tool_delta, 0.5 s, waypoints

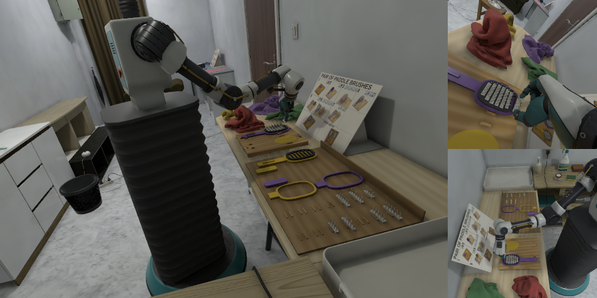R 249 431 1198, 0 100 -1, -7 1 100, 17, tips 16 25 124, 16 69 125, 6 45 63, -10 42 56, -22 42 51. Base. Camera 525, -6 42 90, 99 14 0

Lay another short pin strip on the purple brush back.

R500518522499499491485t501514497i502486497m500500500r500499501l501499501 B500500500
